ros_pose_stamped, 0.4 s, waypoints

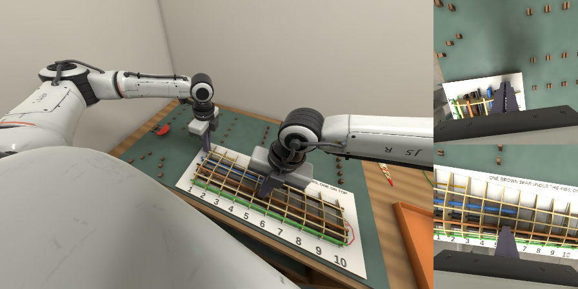R 365 30 74, 0 1 -100, 15 -99 -1, 0. L 425 291 48, 0 -1 -100, 99 16 0, 3. Base. Head 34 49. Camera 134 44 503, 55 37 -75, 56 -83 0
right_pose: {position: {x: 0.3654, y: 0.0297, z: 0.0736}, orientation: {x: -0.997, y: -0.078, z: 0.002, w: 0.005}}
right_gripper: {position: 0.0000}
left_pose: {position: {x: 0.4252, y: 0.2907, z: 0.0480}, orientation: {x: 0.649, y: 0.761, z: -0.002, w: 0.002}}
left_gripper: {position: 0.0034}
base: {forward: 0.0000, left: 0.0000, turn_left: 0.000}
head: {pan: 0.598, tilt: 0.849}

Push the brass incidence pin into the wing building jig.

right_pose: {position: {x: 0.3659, y: 0.0290, z: 0.0696}, orientation: {x: -0.997, y: -0.077, z: 0.002, w: 0.003}}
left_pose: {position: {x: 0.4254, y: 0.2910, z: 0.0482}, orientation: {x: 0.649, y: 0.761, z: -0.002, w: 0.002}}
left_gripper: {position: 0.0184}
